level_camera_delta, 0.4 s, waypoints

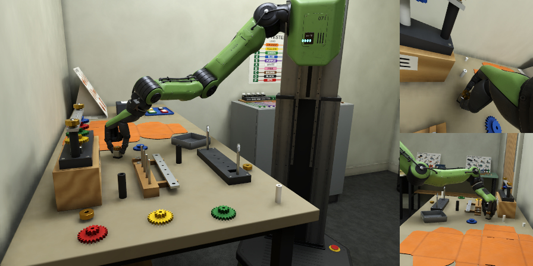R -265 285 904, -2 100 -5, -96 0 30, 8, tips 14 31 124, 16 65 125, 6 44 69, -10 40 61. Base. Camera 312, 0 24 97, 100 0 0

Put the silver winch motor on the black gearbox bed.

R505482500500503501492t502513496i502487496m500500496r500501496 B500500500
